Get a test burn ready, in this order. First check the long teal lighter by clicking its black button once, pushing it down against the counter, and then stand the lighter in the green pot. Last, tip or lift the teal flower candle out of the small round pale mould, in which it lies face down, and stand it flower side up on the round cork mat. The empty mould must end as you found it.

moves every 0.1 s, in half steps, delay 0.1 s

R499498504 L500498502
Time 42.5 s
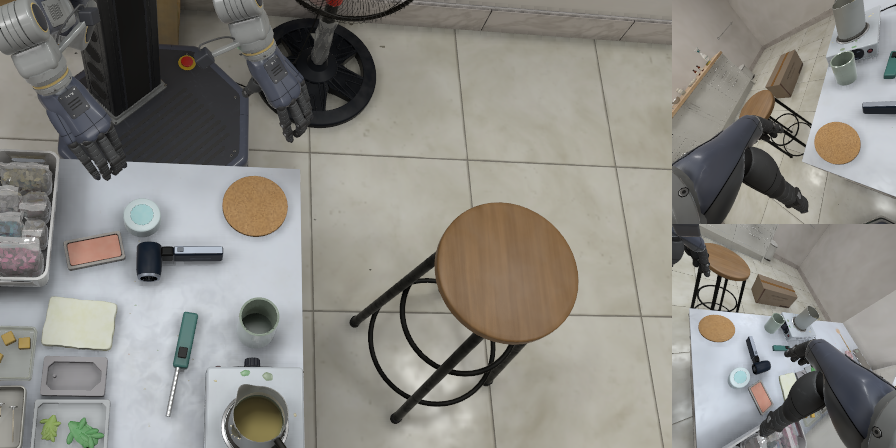C566 R450816414500600500573500431096t515488623i521606624m504606625r487607622l472604602e430824477 L522836444500600500427500569096t515512623i521394624m504394625r487393622l472396602e514820532

Rm500498500
Ri498500500m500481499r500489501l500498501
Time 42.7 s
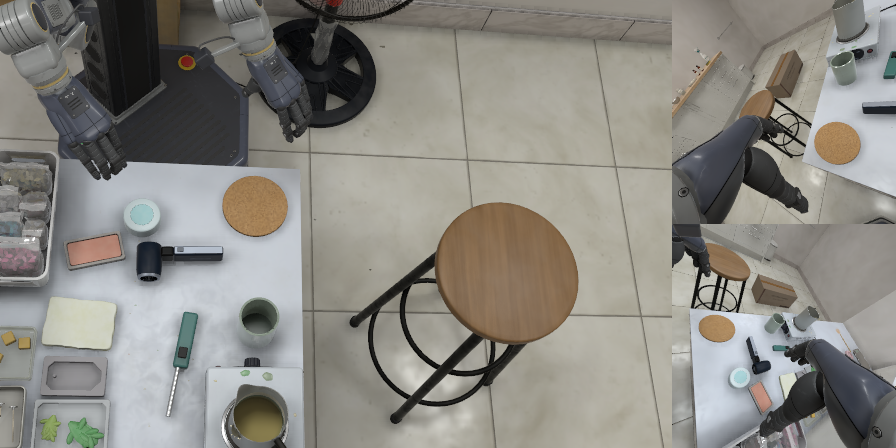C566 R450816414500600500573500431096t515488623i521606624m504606625r487607622l472604602e430824477 L522836444500600500427500569096t515512623i521394624m504394625r487393622l472396602e514820532

Ri496500500m500456485r500458494l502476507
Ri495500500m502445462r502437467l506446496
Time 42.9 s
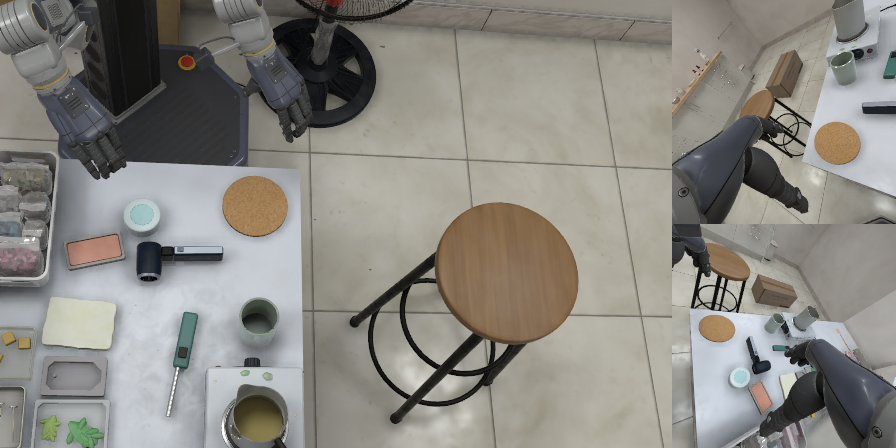C566 R450816414500600500573500431096t515488623i520606624m504593625r487599622l472602603e430824477 L522836444500600500427500569096t515512623i521394624m504394625r487393622l472396602e514820532

Rm502460457r503450448l507439468
Ri498500500m502483469l505462455
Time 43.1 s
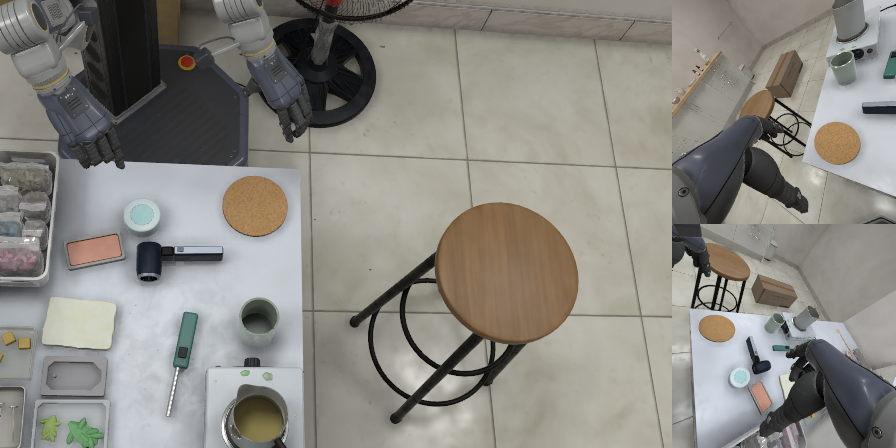C566 R450816414500600500573500431073t515488623i516605624m505548591r489543590l477549597e430824477 L522836444500600500427500569096t515512623i521394624m504394625r487393622l472396602e514820532

Rl501489465
Rm500499494l500500486
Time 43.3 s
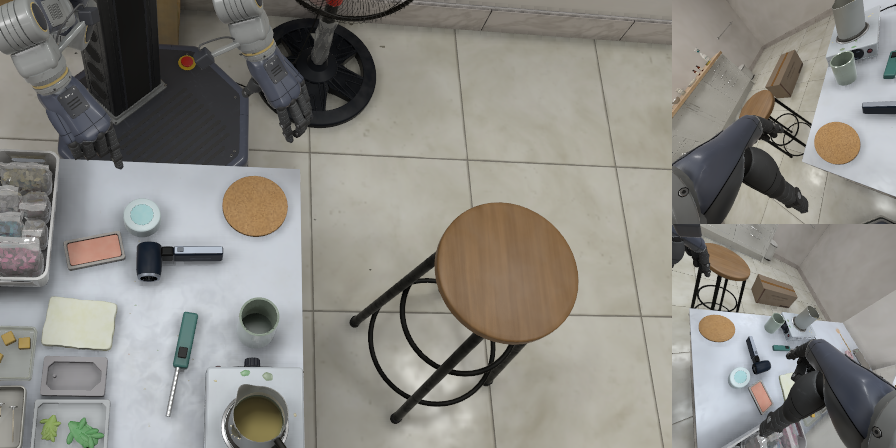C566 R450816414500600500573500431071t515488623i516605624m506544580r490540572l479537570e430824477 L522836444500600500427500569096t515512623i521394624m504394625r487393622l472396602e514820532

Rt500501500i500499500m500500496r500501495l500501494
R503502496498498500500t500509501i500491501
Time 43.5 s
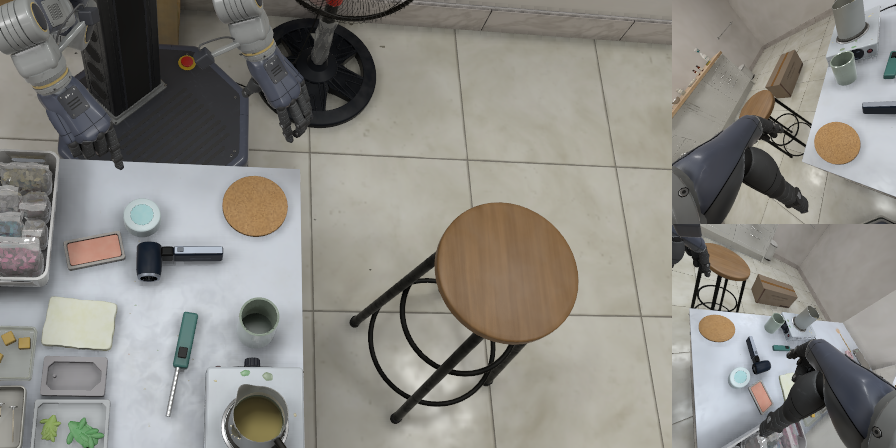C566 R450816414500600500573500431071t515488623i515605624m506544576r490540569l478538562e430824477 L522836444500600500427500569096t515512623i521394624m504394625r487393622l472396602e514820532

R508508487496496501500t500513501i500488501
R514518474493492503500t500515501i500485501
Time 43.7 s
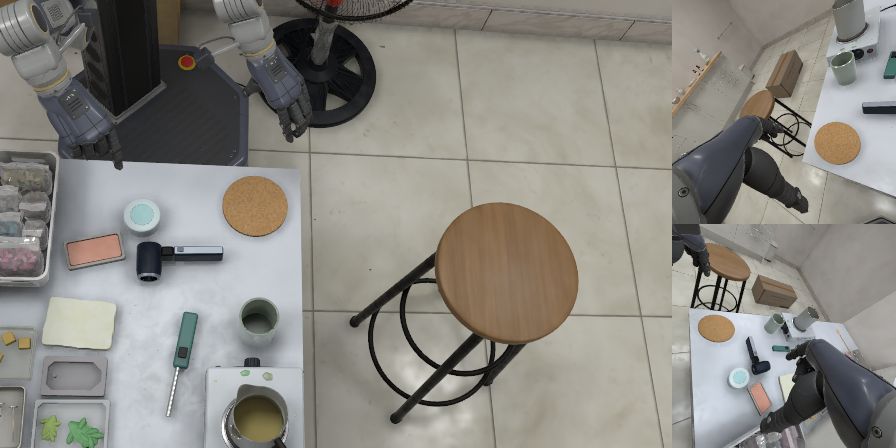C566 R450817412500600499574500432059t515496624i516596625m506544575r490540566l478539560e430824477 L522836444500600500427500569096t515512623i521394624m504394625r487393622l472396602e514820532

R522528459491486503500t500513500i500486500
R529536444489482504500t500513500i500487500
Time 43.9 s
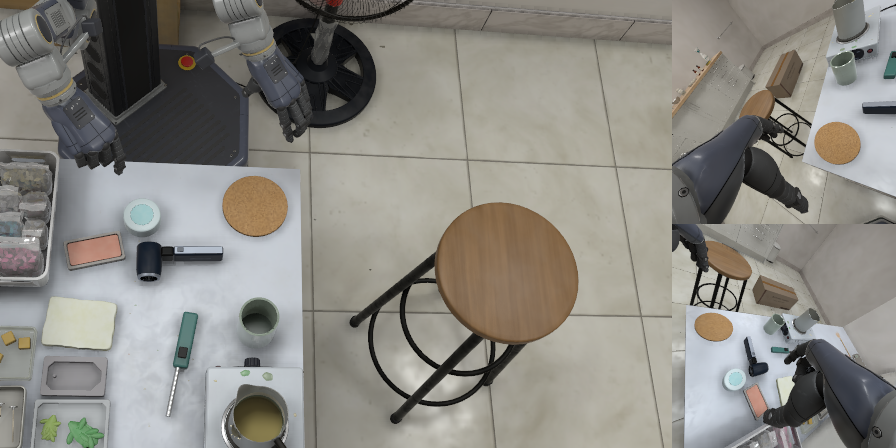C566 R453820408499600496577499436046t515505624i516587625m506544575r490540566l478539560e430824476 L522836444500600500427500569096t515512623i521394624m504394625r487393622l472396602e514820532

R533542432487480504500t500507500i500495500
R535546426485478504500t501521498i501482498m500500497r500500498l501501498
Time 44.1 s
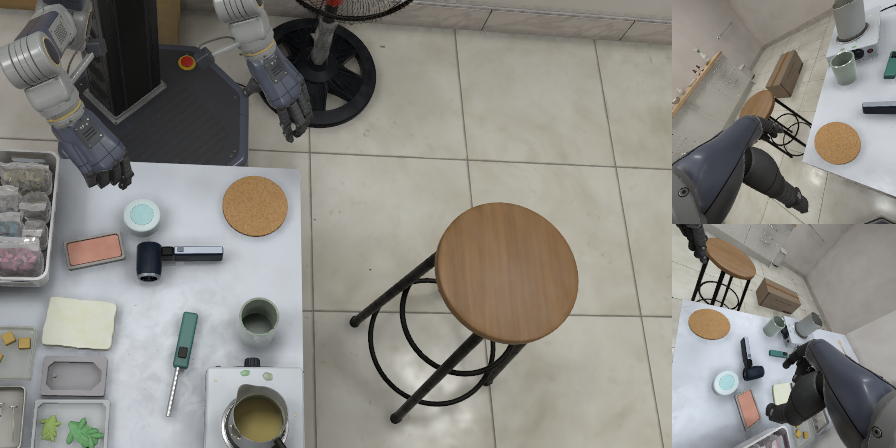C566 R456825400497600492582498443036t515511624i516581625m506544575r490540566l478539560e428823474 L522836444500600500427500569096t515512623i521394624m504394625r487393622l472396602e514820532

R535548426483478506500t500504500i500497500m500500499r500500499l500501500
R535548426483478506500t500501500i500497500
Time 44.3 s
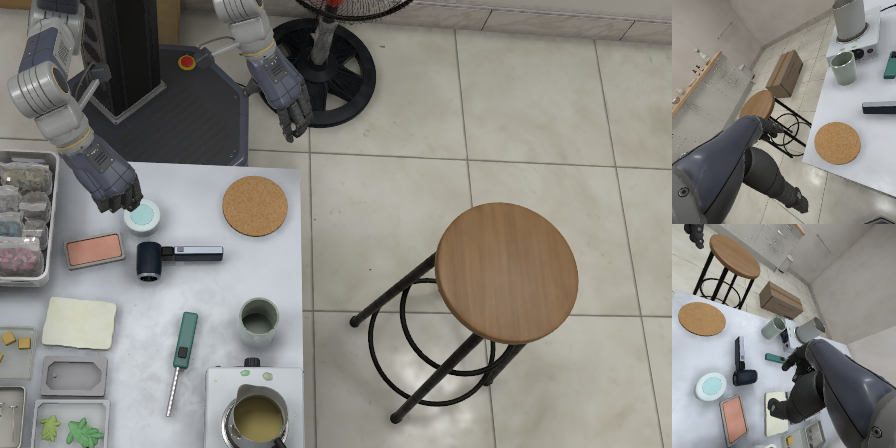C566 R459829393496599488585497448023t516520624i516573625m506544573r490540565l479539559e427823472 L522836444500600500427500569096t515512623i521394624m504394625r487393622l472396602e514820532

R537546427483476504500t499494501i499506501m500500502r500500501l500500501
R537546427483476504500m500500501
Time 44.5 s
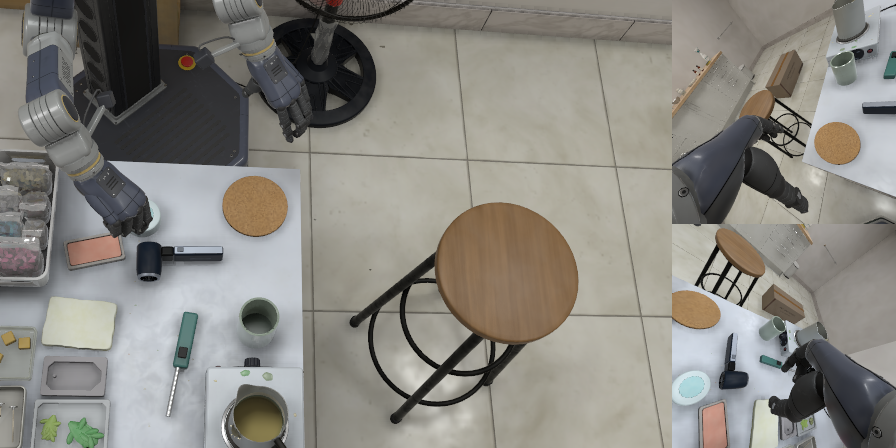C566 R463835384495598482590496456027t515517624i516575625m506544573r490540565l478540560e425822468 L522836444500600500427500569096t515512623i521394624m504394625r487393622l472396602e514820532

R535548426483478506500
R536548424483478506500
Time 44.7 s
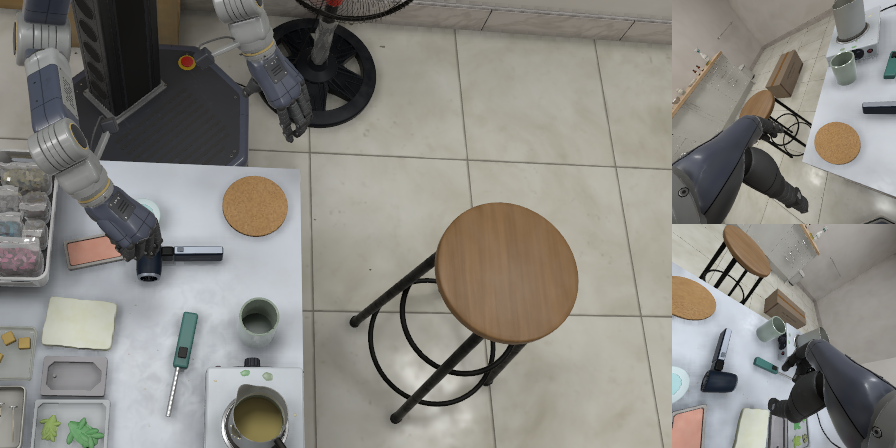C566 R468840376495597476593496465030t515516625i515577625m506544574r490540566l479539560e423821463 L522836444500600500427500569096t515512623i521394624m504394625r487393622l472396602e514820532

R536546424483478504500
R535546426483478504500
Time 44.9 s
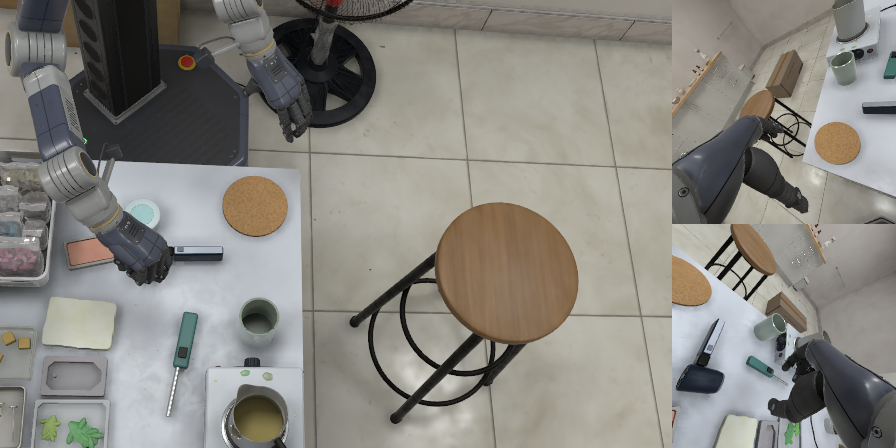C566 R472846367495595470596496473030t515516625i515578626m506544574r490540566l479539560e421819456 L522836444500600500427500569096t515512623i521394624m504394625r487393622l472396602e514820532

R535546426483476504500
R533542432485478504500
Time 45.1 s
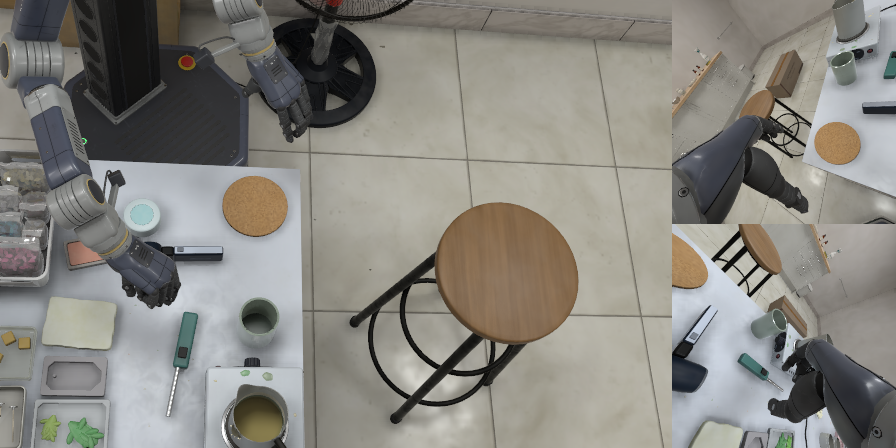C566 R476851358497593465598497482030t515516625i515578626m506544574r490540566l479539560e421816449 L522836444500600500427500569096t515512623i521394624m504394625r487393622l472396602e514820532

R527536439487482504500
R521526455490486502500
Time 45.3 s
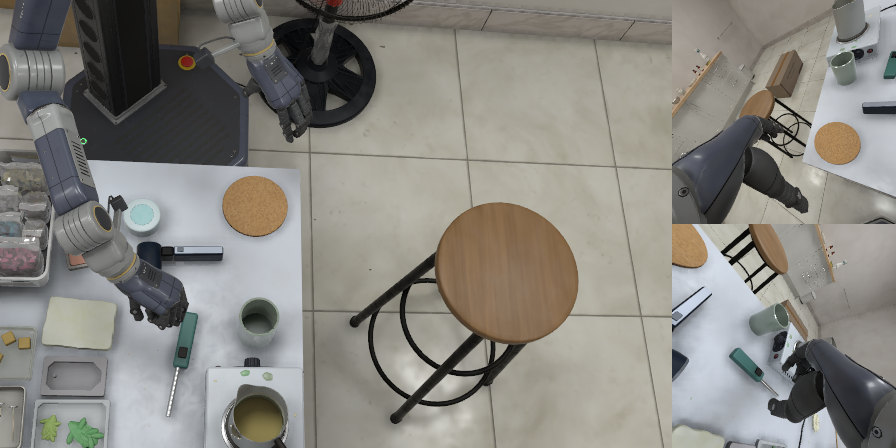C566 R479856350498592460599498490030t515516625i515578626m506544574r490540566l479539560e422812442 L522836444500600500427500569096t515512623i521394624m504394625r487393622l472396602e514820532

R515516470492490501500
R508506485
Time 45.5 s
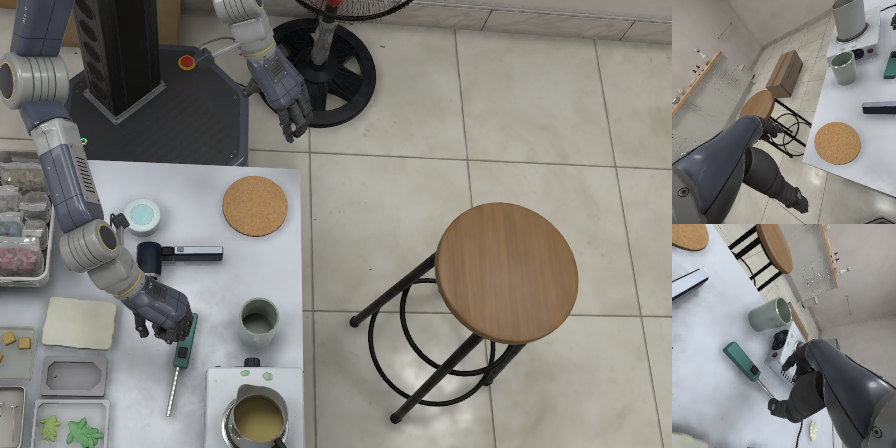C566 R481859345499590457600499495030t515516625i515578626m506544574r490540566l479539560e424809436 L522836444500600500427500569096t515512623i521394624m504394625r487393622l472396602e514820532

hold
R500498502
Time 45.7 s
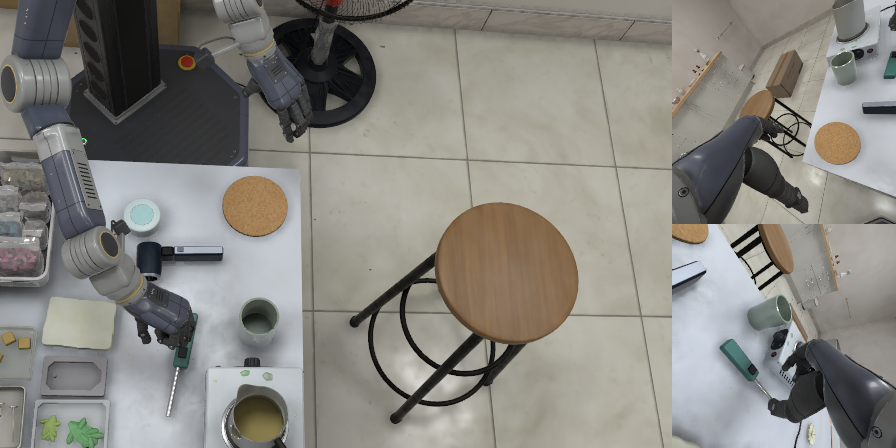C566 R482860344499590456600499496030t515516625i515578626m506544574r490540566l479539560e425808434 L522836444500600500427500569096t515512623i521394624m504394625r487393622l472396602e514820532

R500498502498500500500
hold
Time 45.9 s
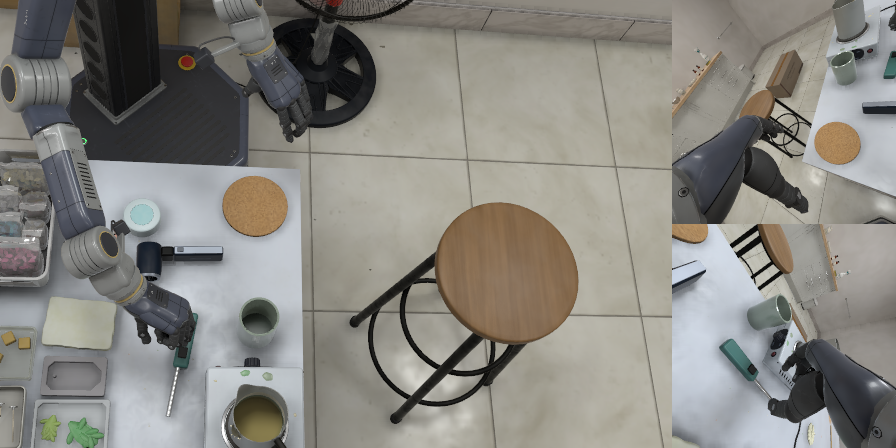C566 R482860344499590456600499496030t515516625i515578626m506544574r490540566l479539560e425808435 L522836444500600500427500569096t515512623i521394624m504394625r487393622l472396602e514820532

R500502502 L500506502
R499516504e500516498 L499518504e500518500
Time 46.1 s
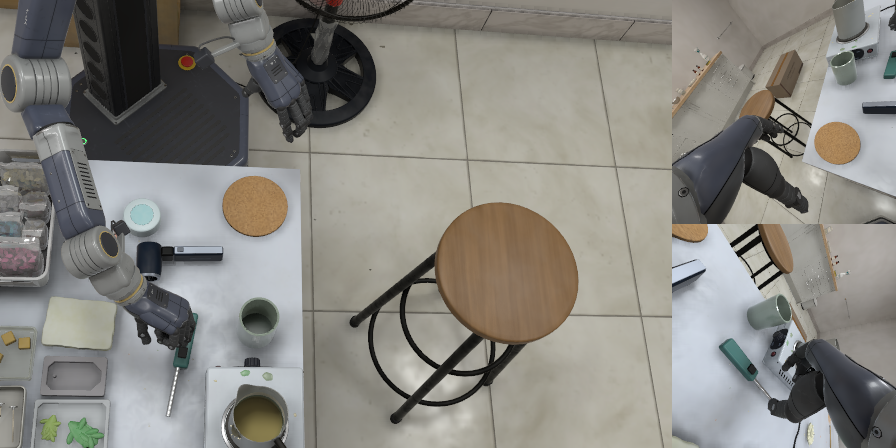C566 R482860344499590456600499496030t515516625i515578626m506544574r490540566l479539560e425808435 L522836444500600500427500569096t515512623i521394624m504394625r487393622l472396602e514820532

R501534504e500534498 L499534504e500536500
R502544502e502542498 L500546502e500544500
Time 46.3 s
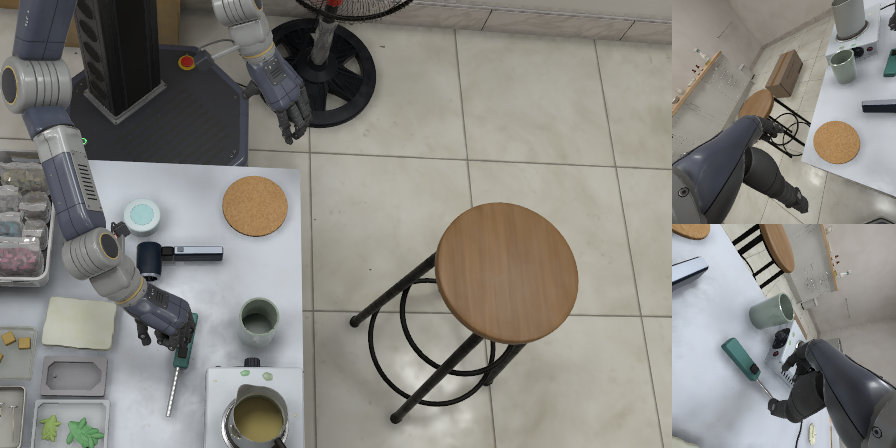C566 R482863344499590456600499496030t515516625i515578626m506544574r490540566l479539560e425810435 L522839444500600500427500569096t515512623i521394624m504394625r487393622l472396602e514822532

R500546502e504540499 L502548502e500542502
R500542502e502538498 L501542504e500540502
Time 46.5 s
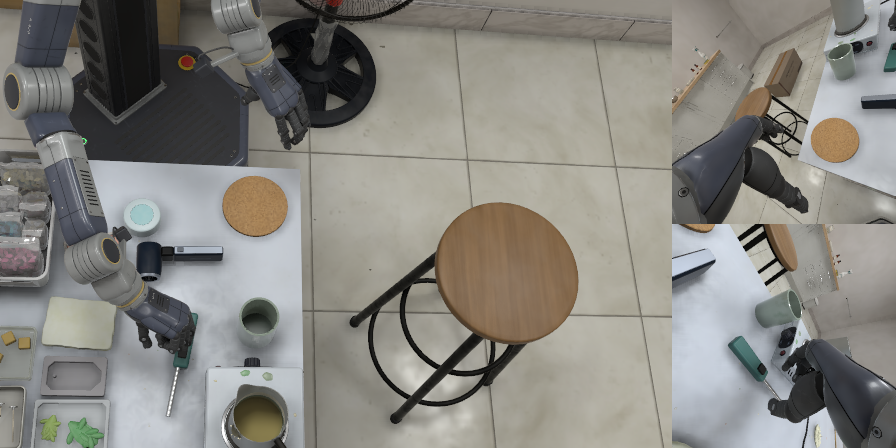C566 R482869344499590456600499496030t515516625i515578626m506544574r490540566l479539560e425815435 L522845444500600500427500569096t515512623i521394624m504394625r487393622l472396602e514827532

R499534504e500538498 L499534504e500538498
R499520504e498536498 L500524502e501536492
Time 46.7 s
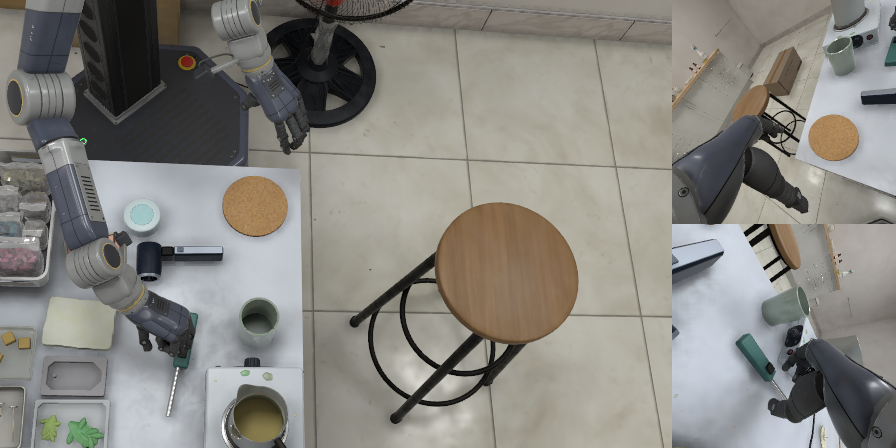C566 R482874344499590456600499496030t515516625i515578626m506544574r490540566l479539560e426819435 L522849444500600500427500569096t515512623i521394624m504394625r487393622l472396602e513831533

Le501520492
R500498502
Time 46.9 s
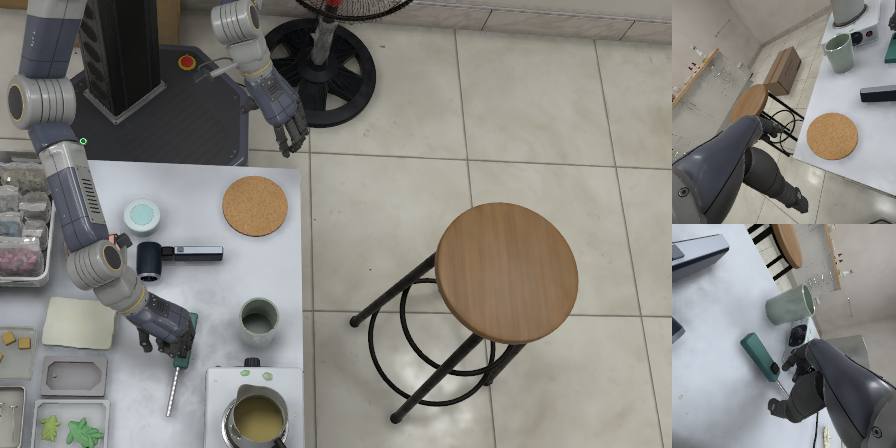C566 R482876344500590456600499496030t515516625i515578626m506544574r490540566l479539560e425823435 L522852444500600500427500569096t515512623i521394624m504394625r487393622l472396602e514835532

hold
hold
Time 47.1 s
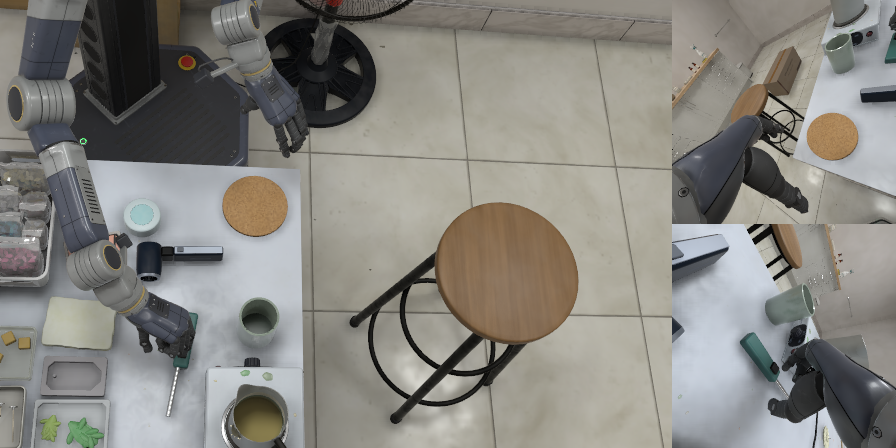C566 R482875344500590456600499496030t515516625i515578626m506544574r490540566l479539560e425824435 L522851444500600500427500569096t515512623i521394624m504394625r487393622l472396602e514836532

hold
R500500502
R500504502
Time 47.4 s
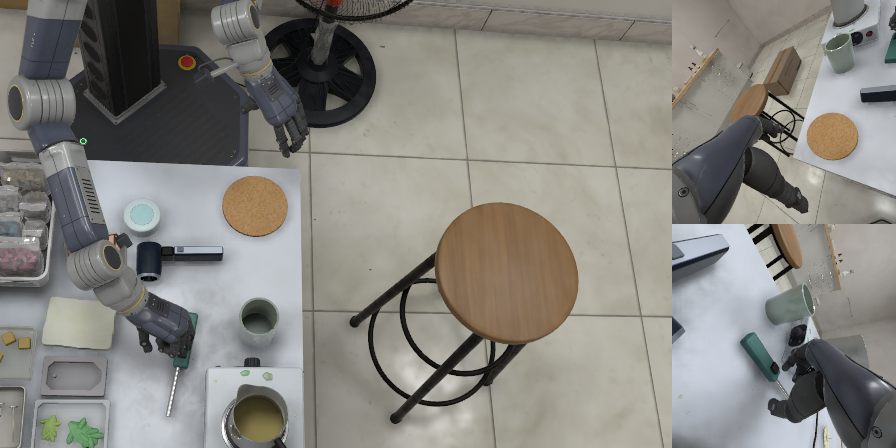C566 R482875344500590456600499496030t515516625i515578626m506544574r490540566l479539560e425824435 L522852444500600500427500569096t515512623i521394624m504394625r487393622l472396602e514836532

R500508502
R501510504
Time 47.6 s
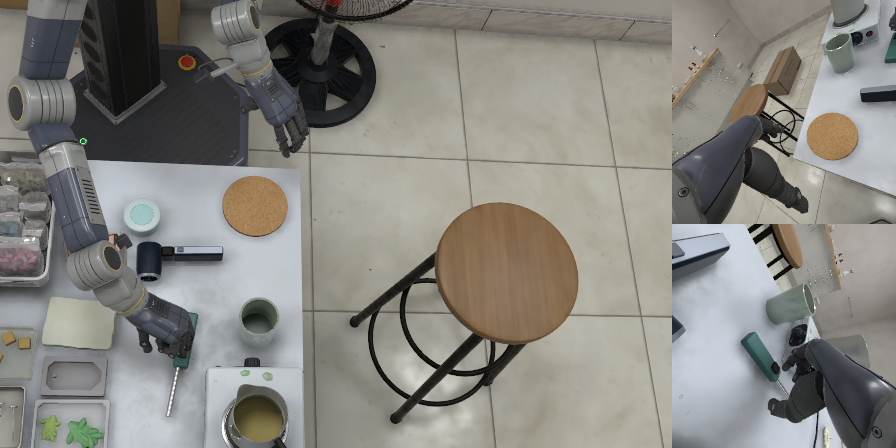C566 R482876344499590456600499496030t515516625i515578626m506544574r490540566l479539560e425824435 L522852444500600500427500569096t515512623i521394624m504394625r487393622l472396602e514836532

R501510504
R500508502
